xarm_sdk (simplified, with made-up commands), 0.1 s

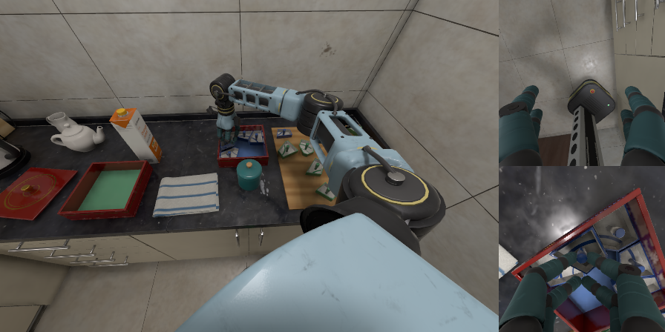R 564 -323 818, -1 0 -100, 36 -93 0, 9, tips 19 -13 131, 19 13 131, -19 7 128, -19 -8 129. L 289 406 940, 0 0 -100, 67 -74 0, 112, tips 19 66 131, 19 -66 131, -19 -66 131, -19 66 131. Base. Head -40 52. Camera 111 -48 1300, 47 -40 -78, -64 -77 0
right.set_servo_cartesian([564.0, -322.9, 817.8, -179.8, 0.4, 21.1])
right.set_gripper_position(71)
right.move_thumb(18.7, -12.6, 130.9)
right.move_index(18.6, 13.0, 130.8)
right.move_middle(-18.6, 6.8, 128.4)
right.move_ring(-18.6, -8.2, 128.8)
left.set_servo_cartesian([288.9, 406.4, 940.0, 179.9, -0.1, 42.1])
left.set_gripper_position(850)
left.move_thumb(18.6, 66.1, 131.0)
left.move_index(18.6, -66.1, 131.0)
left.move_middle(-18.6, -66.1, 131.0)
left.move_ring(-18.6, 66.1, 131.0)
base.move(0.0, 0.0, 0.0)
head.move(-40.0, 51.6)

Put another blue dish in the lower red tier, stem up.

right.set_servo_cartesian([563.6, -322.7, 813.8, -179.8, 0.4, 21.2])
right.set_gripper_position(0)
right.move_thumb(18.7, -7.0, 129.1)
right.move_index(18.6, 3.7, 127.1)
right.move_middle(-18.6, 5.8, 128.0)
right.move_ring(-18.6, -8.5, 128.6)
left.set_servo_cartesian([288.7, 406.5, 940.0, 179.9, -0.1, 42.1])
